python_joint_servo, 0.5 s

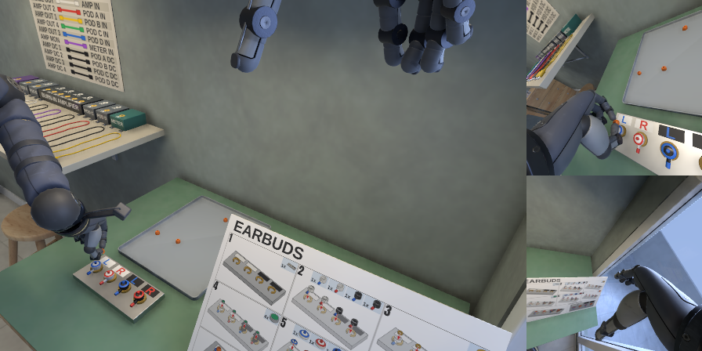R joints 120 33 -75 104 87 -103 69, 480 -100 582, 0 0 -100, 100 0 0, 96, tips 15 -12 123, 21 106 124, 4 106 125, -13 107 122, -28 104 102. L joints 13 72 -71 135 15 -101 150, 249 370 65, 1 0 -100, -20 -98 0, 0, tips 17 -35 106, 19 -56 107, 6 -44 70, -10 -41 62, -22 -40 56. Torso joints 780. Base. Camera 350 -301 618, 35 80 -49, 93 -37 6
right.servo_j([2.097, 0.584, -1.303, 1.811, 1.521, -1.791, 1.208])
right.gripper.move(0.096)
right.move_thumb(0.015, -0.012, 0.123)
right.move_index(0.021, 0.106, 0.124)
right.move_middle(0.004, 0.106, 0.125)
right.move_ring(-0.013, 0.107, 0.122)
right.move_little(-0.028, 0.104, 0.102)
left.servo_j([0.233, 1.258, -1.237, 2.355, 0.262, -1.768, 2.623])
left.gripper.move(0.000)
left.move_thumb(0.017, -0.035, 0.106)
left.move_index(0.019, -0.056, 0.107)
left.move_middle(0.006, -0.044, 0.070)
left.move_ring(-0.010, -0.041, 0.062)
left.move_little(-0.022, -0.040, 0.056)
torso.move(0.780)
base.move(0.000, 0.000, 0.000)

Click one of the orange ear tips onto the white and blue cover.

left.servo_j([0.191, 1.251, -1.231, 2.336, 0.294, -1.778, 2.724])
left.move_thumb(0.018, -0.036, 0.105)
left.move_index(0.019, -0.054, 0.107)
left.move_ring(-0.010, -0.041, 0.061)
left.move_little(-0.021, -0.040, 0.056)
